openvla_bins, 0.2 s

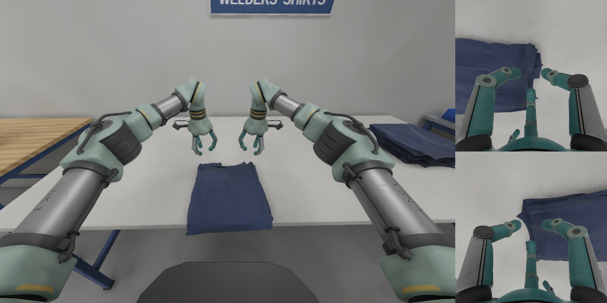R 106 -14 654, -3 77 64, -57 51 -64, 41, tips 0 -28 146, 25 14 146, -25 14 146. L -104 -13 652, 3 77 64, -58 -51 64, 40, tips 0 28 147, 24 -14 147, -24 -14 147. Base. Head 0 36. Camera 497, 0 -81 -59

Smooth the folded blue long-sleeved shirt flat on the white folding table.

128 128 128 128 128 128 73 128 128 128 128 128 128 128 128 128 128 128 128 128 128 128 72 128 128 128 128 128 128 128 128 128 128 128 128 128 128
